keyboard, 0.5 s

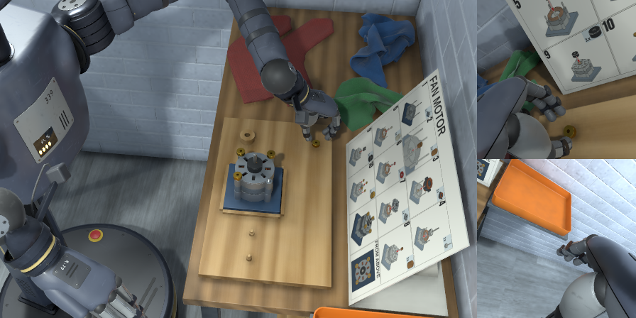R -197 772 353, 0 100 0, 92 0 -38, 96, tips 15 -12 123, 21 106 124, 4 106 125, -13 107 122, -28 104 102. L 186 992 881, -1 100 0, -97 0 -26, 28, tips 15 -25 124, 24 -69 125, 6 -69 125, -10 -41 66, -22 -39 60. Camera 1049, 0 78 63, 100 0 0

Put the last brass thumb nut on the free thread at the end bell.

L> a2 f17 w2
